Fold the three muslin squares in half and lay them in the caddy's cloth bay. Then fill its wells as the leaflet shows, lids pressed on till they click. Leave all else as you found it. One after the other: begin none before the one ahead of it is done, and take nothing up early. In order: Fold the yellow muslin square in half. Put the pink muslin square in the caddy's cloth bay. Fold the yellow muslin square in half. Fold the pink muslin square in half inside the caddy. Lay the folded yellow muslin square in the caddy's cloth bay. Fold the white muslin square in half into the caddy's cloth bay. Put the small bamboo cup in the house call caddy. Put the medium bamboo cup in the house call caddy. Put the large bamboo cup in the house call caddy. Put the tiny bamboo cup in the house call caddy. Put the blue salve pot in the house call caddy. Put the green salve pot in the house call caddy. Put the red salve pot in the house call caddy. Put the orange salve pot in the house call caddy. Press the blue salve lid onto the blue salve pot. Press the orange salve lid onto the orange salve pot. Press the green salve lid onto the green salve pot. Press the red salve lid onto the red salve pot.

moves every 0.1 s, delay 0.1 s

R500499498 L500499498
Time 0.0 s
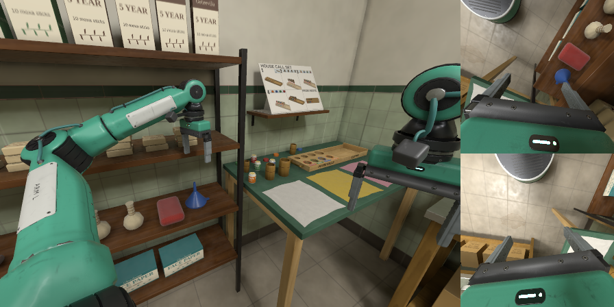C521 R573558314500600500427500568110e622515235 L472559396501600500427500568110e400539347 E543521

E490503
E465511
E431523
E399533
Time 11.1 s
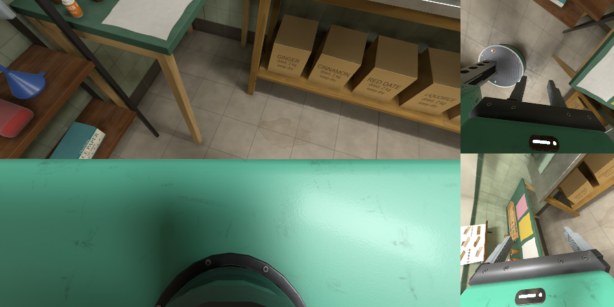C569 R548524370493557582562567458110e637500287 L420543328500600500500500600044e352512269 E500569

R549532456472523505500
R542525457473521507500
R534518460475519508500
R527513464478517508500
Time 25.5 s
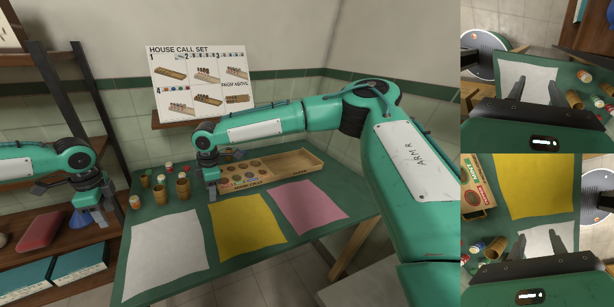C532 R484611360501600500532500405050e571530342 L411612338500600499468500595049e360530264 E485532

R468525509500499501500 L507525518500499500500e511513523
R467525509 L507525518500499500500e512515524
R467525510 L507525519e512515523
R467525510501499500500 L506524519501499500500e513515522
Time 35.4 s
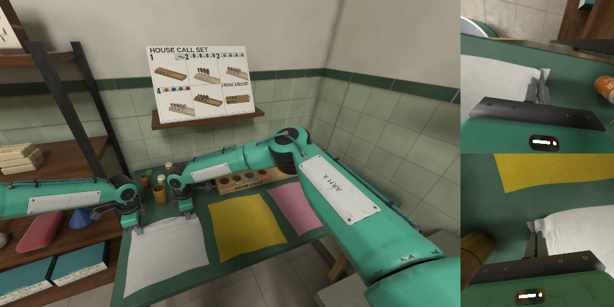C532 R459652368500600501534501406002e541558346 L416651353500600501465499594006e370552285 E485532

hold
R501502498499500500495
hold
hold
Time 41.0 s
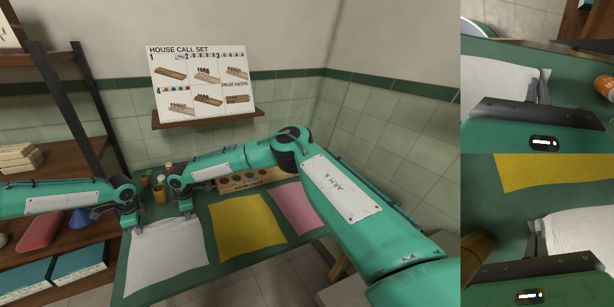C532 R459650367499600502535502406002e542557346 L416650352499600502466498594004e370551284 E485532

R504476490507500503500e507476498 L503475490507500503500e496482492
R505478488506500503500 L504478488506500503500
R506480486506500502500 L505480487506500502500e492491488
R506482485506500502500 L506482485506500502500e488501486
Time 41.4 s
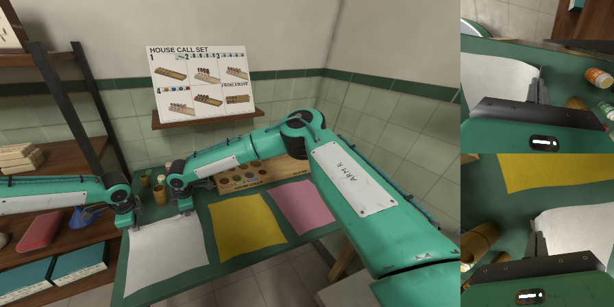C532 R461640364496599512535513407002e546546346 L418640348496599511466488593001e367544280 E485532

R506484482506500502500 L507483482507500502500e489500486
R507486480506500503500 L508486480507500503500
R509488478507500502500 L508488479507500503500
R510491478507500502500 L509491478506500503500
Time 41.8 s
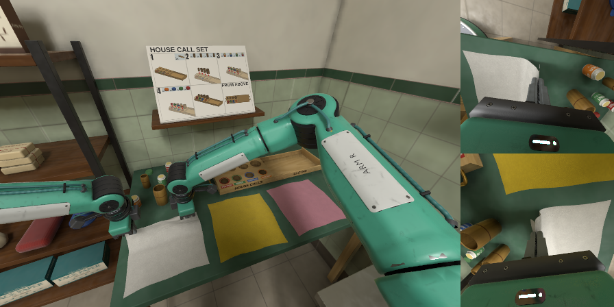C532 R463634356492597521534523409002e550538345 L420634341492597521467477591001e363542273 E485532

R509494477506500502500e502485496 L508494477506500502500
R509497477506500503500e500487496 L508497477506500502500
R508499477506500503500 L508499478506500502500
R509503477506500502500 L509503478507500503500
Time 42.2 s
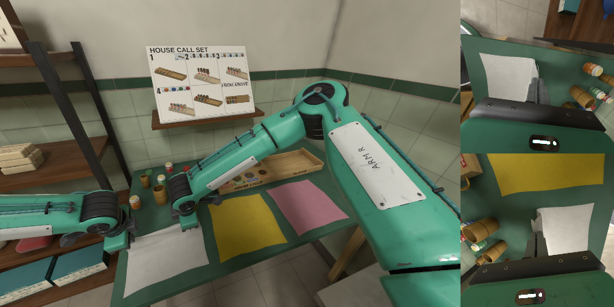C532 R467632347489595531533533411002e551531343 L424632332489595530467468589001e360540269 E485532

R508504479506500502500 L508504480506500503500
R506503487 L506503487504500502500
R503501495
R501500499500500500500 L501500499500500500500
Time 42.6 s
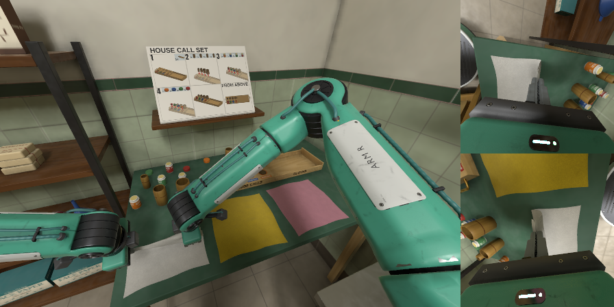C532 R469633341487592537532539414002e550530342 L426634326487592537468461586001e359542269 E485532

hold
hold
hold
hold
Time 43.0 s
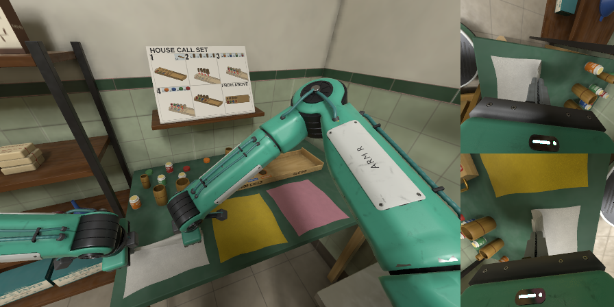C532 R469634340487592537532539414002e550530342 L426634326487592537468461587001e359542268 E485532

R502500499501500500500 L502500498
R504502492504500501500 L504503491503500501500
R506506485506500503500 L506506484506500502500
R507510482507500503500e490506500 L507510482507500503500e498518505
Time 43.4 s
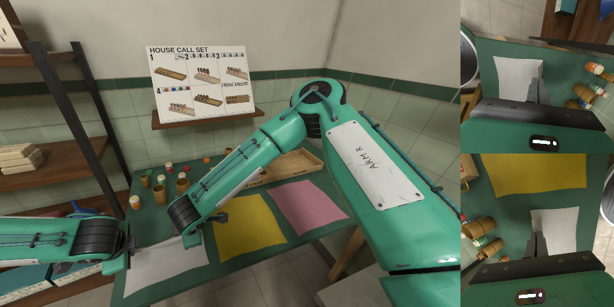C532 R470634338486591540532542415002e549530342 L427635323486591539469459585001e359543268 E485532

R507513484507500503500e487509501 L506513484507500503500e499526504
R505516487507500502500 L505515488507500502500e500526505
R504518490506500502500 L505516491507500502500e502524507
R503518493506500502500 L504517493507500503500
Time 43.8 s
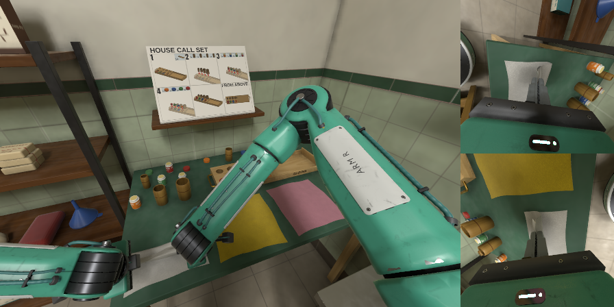C532 R472641333482586548530552420002e544533343 L429640318483586548470449581001e358552270 E485532

R504517495506500502500 L503517495506500502500e502525505
R502511497504500502500 L502511497504500501500e500519501
Le499509499
hold
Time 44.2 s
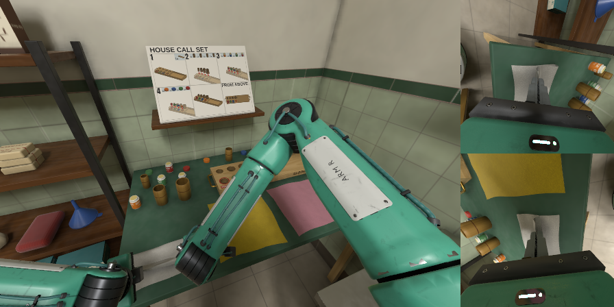C532 R472646331480582554529558423002e540540343 L430646316481582554471443577001e359561272 E485532

hold
hold
R501499500500500500528 L501499500500500500528
hold
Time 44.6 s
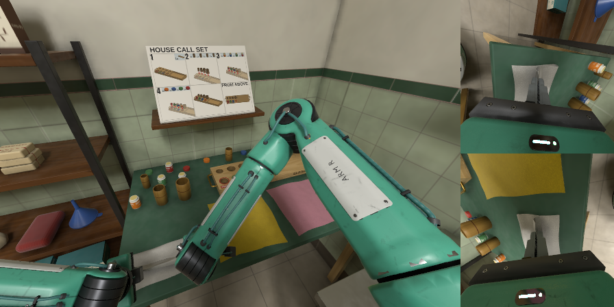C532 R472646331480582554528557423003e540540344 L430646316481582554472443577001e359561272 E485532

hold
hold
hold
hold
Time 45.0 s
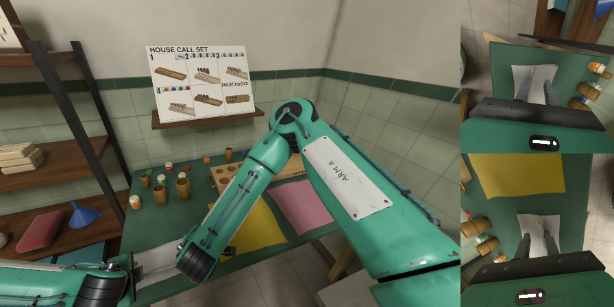C532 R472646331480582554529557423030e540540344 L430646316481582554471443577029e359561272 E485532

hold
R504499492496500498500 L503499491495500499500
R507498485491500497500 L506498484491500498500
R508497481489500496500 L508497481489500497500
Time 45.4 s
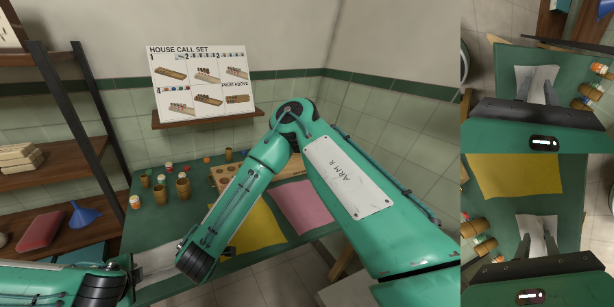C532 R473646329482584551530554421030e540540343 L430646314482585550471447579029e359560272 E485532

R508497481489500496500 L508497480489500496500
R507498481489500496500 L508497480489500496500
R507497482489501496500 L507497481489500496500
R506492486489501496500e508490499 L505492486488500497500
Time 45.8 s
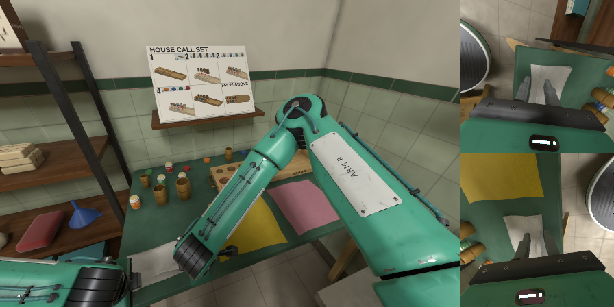C532 R476645322487592536532539414030e543538344 L433645306487592536468462587029e358558270 E485532

R505486491489500496500 L504486490488500497500
R503483493488500496500 L504482493489500496500
R504482494489500496520 L504481495489500496520
R504477503490500497500 L505477503490500496500e502480498
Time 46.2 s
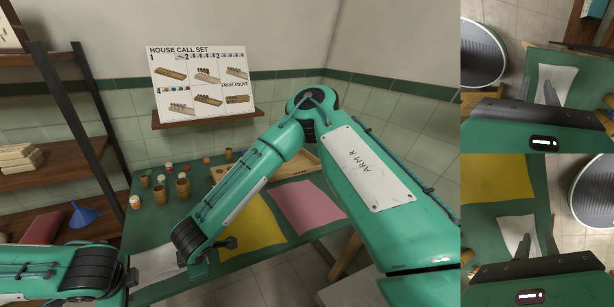C532 R478640318493598520533522408030e547533343 L435640302492598520467478592029e357553268 E485532

R506473513492500497500 L506473512492500497500
R507470519492500497500 L507470518493500498500
R507470519493500497500 L507470519492500498500
R506469519493500498500 L507470519492500497500
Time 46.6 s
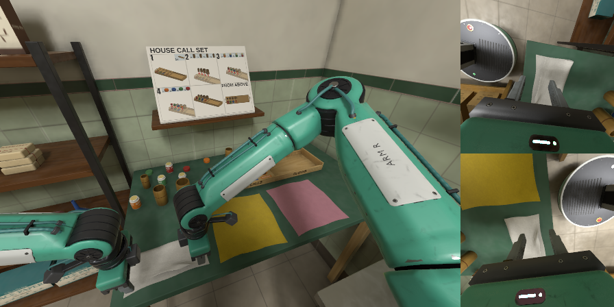C532 R480629323498600508534509406050e557529342 L437629307496600508466491594049e358545268 E485532

R507472517493500498500e520494497 L506472516493500497500
R505482510e511497498 L504481510
R502493503499500499500
L501499499
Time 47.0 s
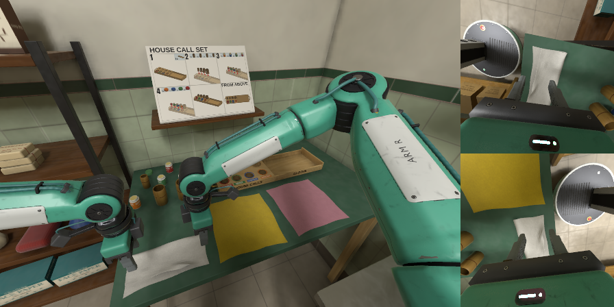C532 R481620329500600500534500406050e565526341 L438619313500600500466500594049e360540270 E485532

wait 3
R501500499 L501500499
hold
L500500499
hold
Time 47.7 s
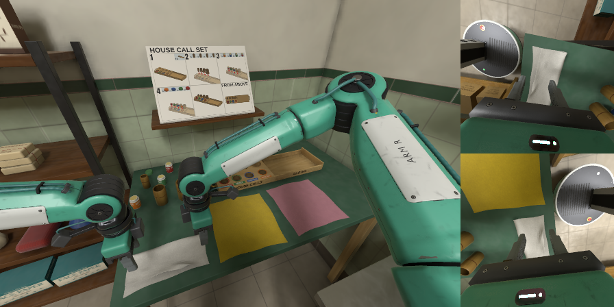C532 R482620329500600501534500406050e565526341 L439620313500600500466499594049e360540270 E485532

hold
hold
R514504509 L515504510499500500500
R528508520 L528508521e526501534
R536511526 L536510527
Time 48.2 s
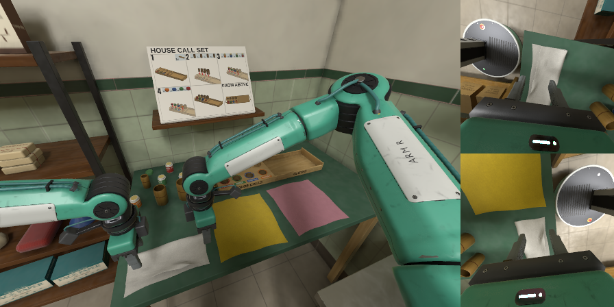C532 R485621332501600501534501406050e568527342 L443621316500600500466500594049e363541273 E485532

R536510525500501500500e533508498 L536509526501501501500
R534509523500501500500e531508497 L533509524501501500500
R533509523500501500500e532509496 L532508524
R533510523500501500500e530511496 L533509525500501499500
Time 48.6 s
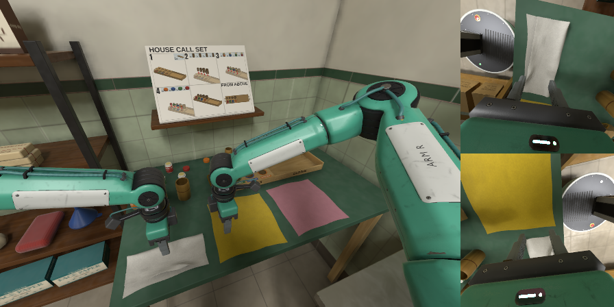C532 R499625342500600500533500406050e582530341 L456625327499600500467500594049e375542288 E485532

R533509524e528510495 L533510525
R534509524500501500500e527510494 L533509525
R534509524 L533509524501501500500
R533510524501501500500 L533509525
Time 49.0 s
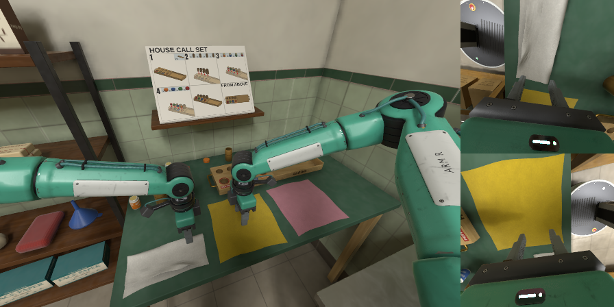C532 R513630353500600500532500405050e595534338 L470630338500600499468501595049e389546299 E485532

R533510524e526523494 L532509525
R532509523500501499500e527522493 L532509525500501500500
R533509523e521516493 L533510524
R532509524500501500500e517510493 L532509524501501499500
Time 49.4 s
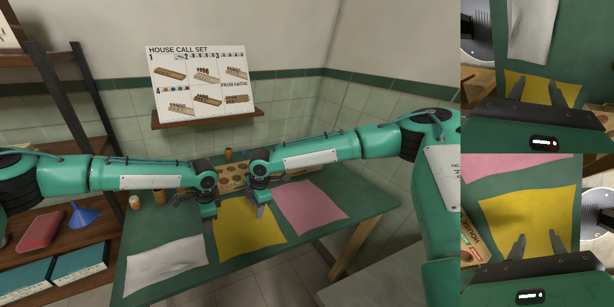C532 R527634363500600499531499405050e607542335 L484634349499600499469501595049e404551307 E485532

R530508522 L530508522501501499500
R519505513 L518505514
hold
R499498499501500499500
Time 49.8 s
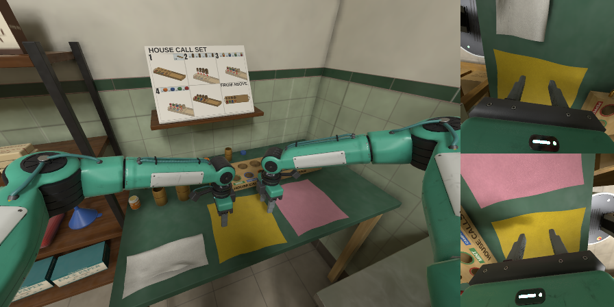C532 R537638371499600499530499405050e613546331 L493637357499600499470501595049e416556312 E485532

L498498499
R499500499 L499500500
R501509500 L499509502e503506501
R502518500500501500500e498515504 L498519504501500500500e504509501
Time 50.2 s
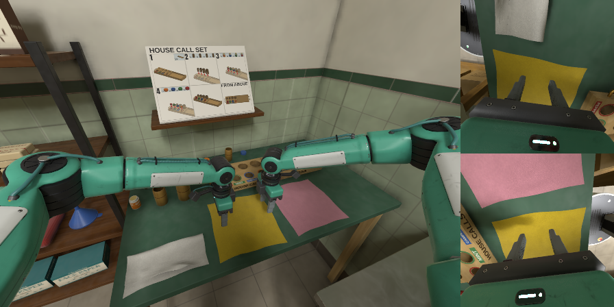C532 R537638371500600500530500405050e613546332 L493638358500600499470501595049e417556312 E485532

R501523500e500523504 L497524505
R501522500501501499500 L497522504
R501515499 L498515502
R500507499 L499507500501500499500
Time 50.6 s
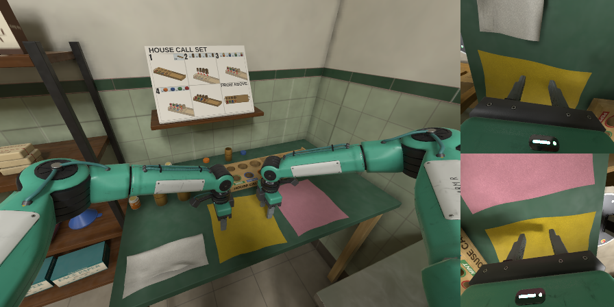C532 R538647371501600500529500404050e613552333 L492647360500600500470500595049e418560313 E485532

R499503499 L500504499
R499503499 L499503498
L500502499
hold
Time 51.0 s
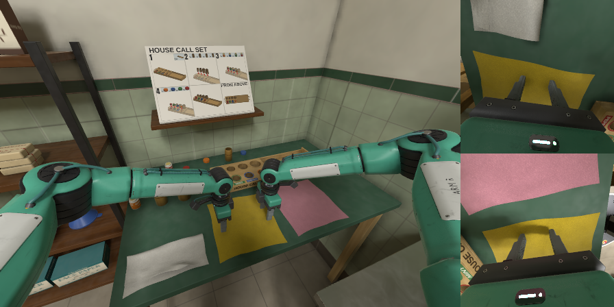C532 R538649372501600500529500404050e613554334 L492649360500600501470500595049e418562313 E485532

hold
L499498498
hold
hold
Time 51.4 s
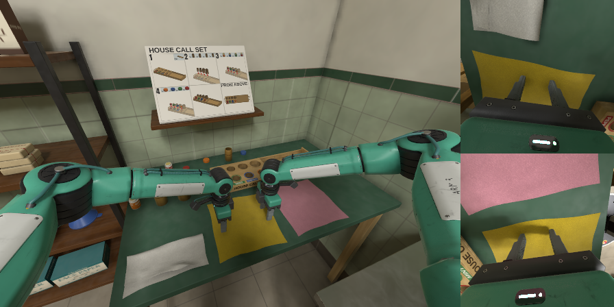C532 R538649372501600500529500404050e613554333 L492649360500600501470500595049e418563313 E485532

R499498498 L498498499
hold
L498498498
L499499498
R499499499
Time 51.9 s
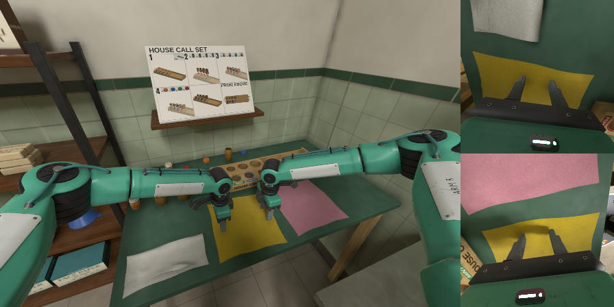C532 R538649371501600500529500404050e613554333 L492649360500600501470500595049e418562313 E485532

hold
hold
R499500499 L499501499
R499502498 L499502499
R499503498 L500502499
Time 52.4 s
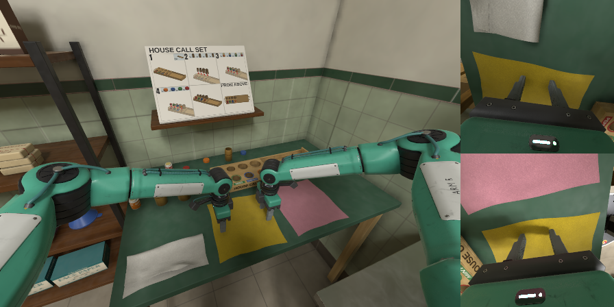C532 R538650372501600500529500404050e612554334 L492650360500600501470500595049e418563313 E485532

R500502499 L500502499
R500502499 L499502499
L499502498
hold
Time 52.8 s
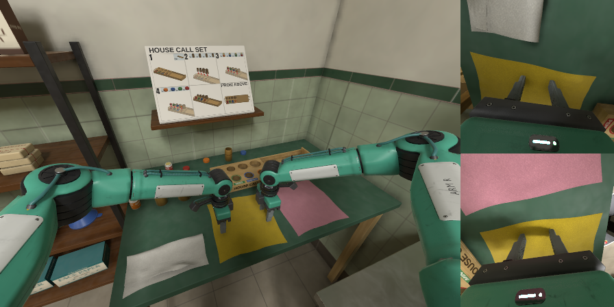C532 R538651371501600500529500404050e612554334 L492651360500600501470500595049e418564313 E485532

R499499499
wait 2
R500500499
L499500499
hold
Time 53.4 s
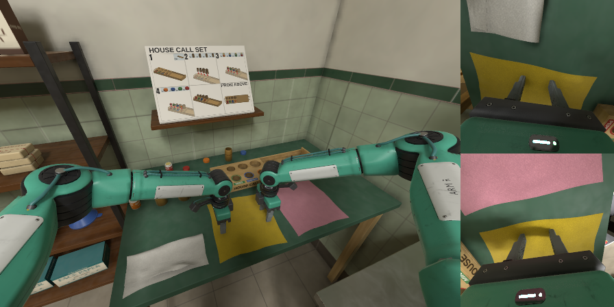C532 R538651371501600500529500404050e612555334 L492651360500600501470500595049e418564313 E485532

R499499499
hold
hold
hold
R500500499 L500500499
L500501499
R499500498
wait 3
R499501499
R500502499 L500502499
hold
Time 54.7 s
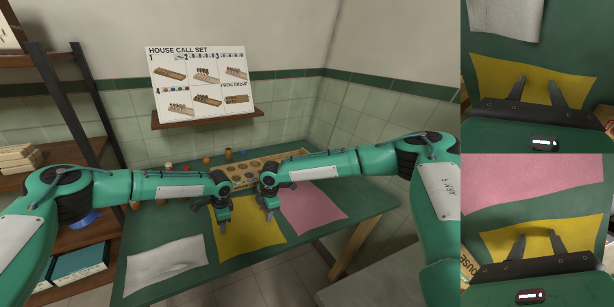C532 R538652372501600500529500404050e612555334 L492652360500600501470499595049e418564313 E485532

hold
hold
R499503499
hold
hold
R500503499501500500496 L500502499500500500496
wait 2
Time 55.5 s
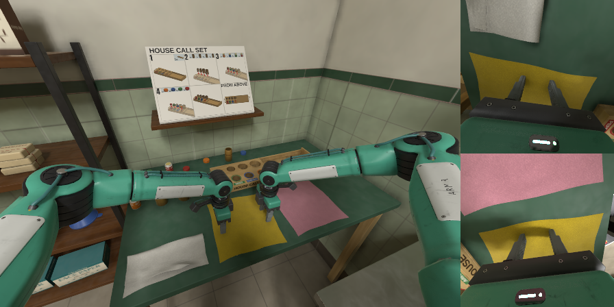C532 R538652372501600500529500404047e612555335 L492652360500600501470499595046e418564313 E485532

hold
R499503500500500500495 L499502499500500500495
hold
R500503500501500500495 L499502499500500500496
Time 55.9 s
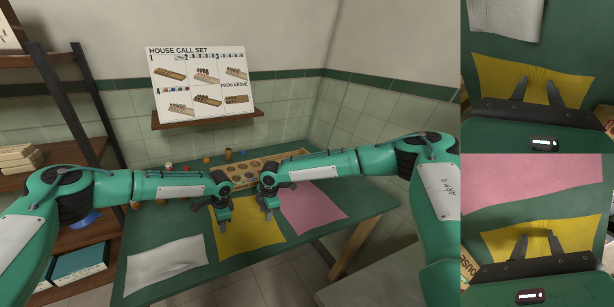C532 R538652372501600500529500404041e612555335 L492652360500600501470499595041e418564313 E485532

hold
R500503499500500500496 L499502499500500500495
hold
R500503500501500500494 L499502499500500500495
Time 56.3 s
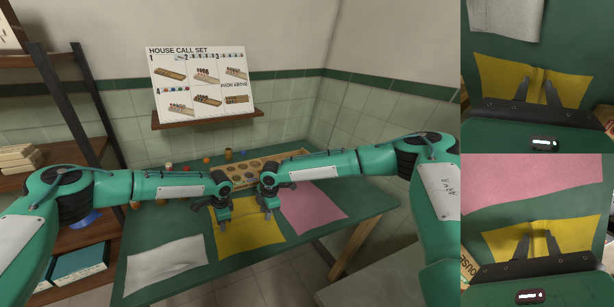C532 R538652372501600500529500404034e612555335 L492652360500600501470499595033e418564313 E485532

hold
R500503500500500500496 L499502499500500500495
hold
R500503500501500500495 L499502499499500500496
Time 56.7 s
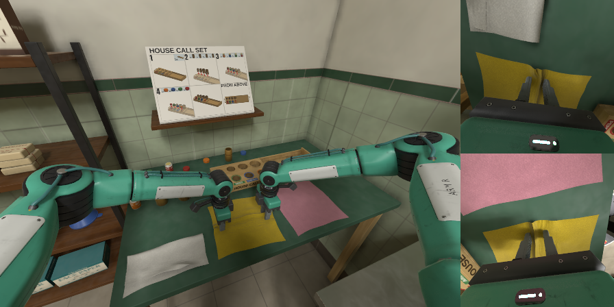C532 R538652372501600500529500404025e612555335 L492652360500600501470499595024e418564313 E485532

hold
hold
R500503500500500500495 L500501499500500500496
hold
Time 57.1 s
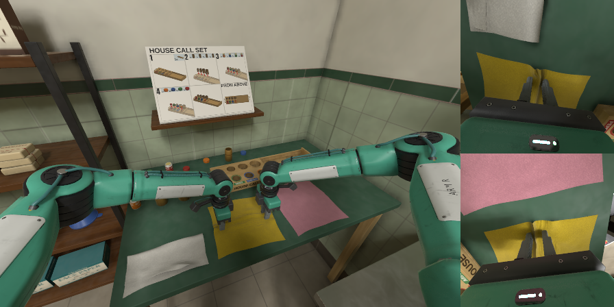C532 R538652372501600500529500404017e612555334 L492652360500600501470499595017e418564313 E485532

R500502500501500500495 L500501498500500500495
hold
hold
R500502500500500500497 L499501498500501500497
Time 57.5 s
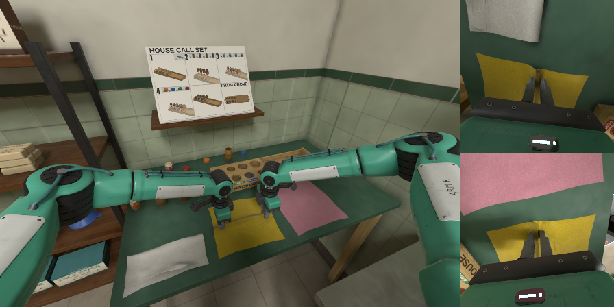C532 R538652372501600500529500404013e612555334 L492652360500600501470499595012e418564313 E485532

R500502500500500500497 L499501499500501500497
R500502499500500500497 L499501499
hold
L499501499500500500497
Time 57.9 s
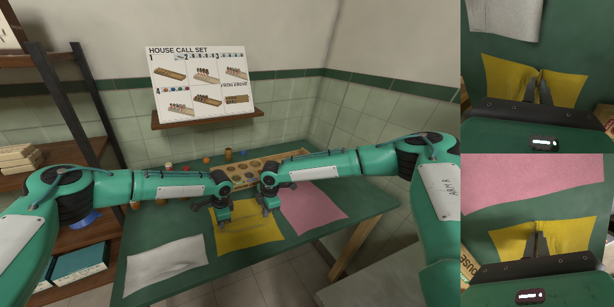C532 R538652372500600500529500404005e612555334 L492652360500600501471499596010e418564313 E485532

hold
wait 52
R499497499 L498497499
R499493500 L498492500499500500500
R499489501501500500495 L499488501499500500495
